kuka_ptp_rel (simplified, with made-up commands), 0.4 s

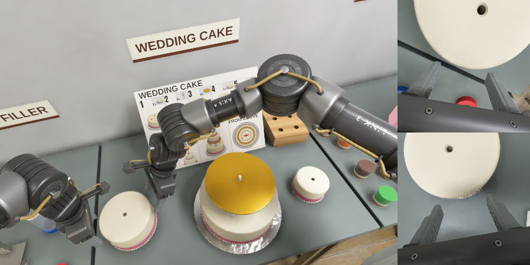R joints 98 -7 -109 74 -48 14 90, 540 145 87, 2 41 -91, 100 -4 0, 69. L joints 110 37 -124 97 -66 13 56, 544 323 82, 0 0 -100, -100 4 0, 71. Torso joints 725. Base. Camera 189 139 704, 60 -29 -75, -51 -86 -8

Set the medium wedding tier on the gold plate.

R: PTP_REL {A1 -2.30, A2 -2.14, A3 -2.92, A4 -2.61, A5 2.86, A6 -0.54, A7 -0.23}
L: PTP_REL {A1 -4.81, A2 -1.37, A3 -0.07, A4 -1.29, A5 2.75, A6 -3.40, A7 0.62}
